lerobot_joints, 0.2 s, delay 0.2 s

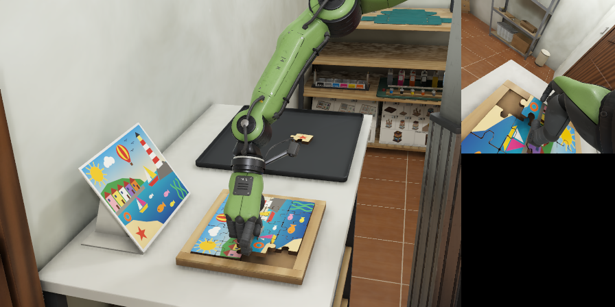R joints -48 61 47 24 87, 116 -686 39, 1 5 -100, 85 -52 -2, 27, tips 16 18 107, 16 77 108, 7 45 63, -11 43 56. Torso joints 854. Base. Camera 965 -941 623, -89 23 -40, 26 96 -3
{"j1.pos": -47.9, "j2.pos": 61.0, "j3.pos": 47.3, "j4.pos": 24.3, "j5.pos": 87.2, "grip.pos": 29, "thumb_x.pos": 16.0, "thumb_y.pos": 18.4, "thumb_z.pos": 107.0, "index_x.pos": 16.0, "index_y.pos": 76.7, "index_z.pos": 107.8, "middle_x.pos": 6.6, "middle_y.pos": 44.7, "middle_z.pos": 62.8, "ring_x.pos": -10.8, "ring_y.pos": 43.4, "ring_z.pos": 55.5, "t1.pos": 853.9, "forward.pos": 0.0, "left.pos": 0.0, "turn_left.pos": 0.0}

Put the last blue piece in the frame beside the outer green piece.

{"j1.pos": -44.4, "j2.pos": 58.4, "j3.pos": 44.7, "j4.pos": 24.8, "j5.pos": 83.2, "grip.pos": 13, "thumb_x.pos": 15.6, "thumb_y.pos": 27.0, "thumb_z.pos": 104.2, "index_x.pos": 17.3, "index_y.pos": 67.0, "index_z.pos": 104.7, "middle_x.pos": 6.6, "middle_y.pos": 44.8, "middle_z.pos": 62.7, "ring_x.pos": -10.8, "ring_y.pos": 43.5, "ring_z.pos": 55.6, "t1.pos": 854.0, "forward.pos": 0.0, "left.pos": 0.0, "turn_left.pos": 0.0}
